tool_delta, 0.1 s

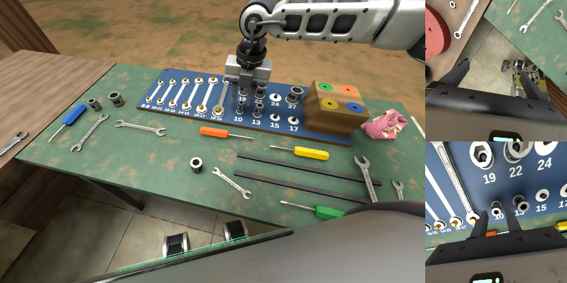R 89 325 382, 0 100 1, 97 0 -23, 36. L -457 173 125, 0 100 0, 98 0 21, 110. Base. Head -12 55. Camera 389, 0 82 57, 100 0 0

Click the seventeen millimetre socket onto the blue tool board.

R482486469500500503504 B500500500
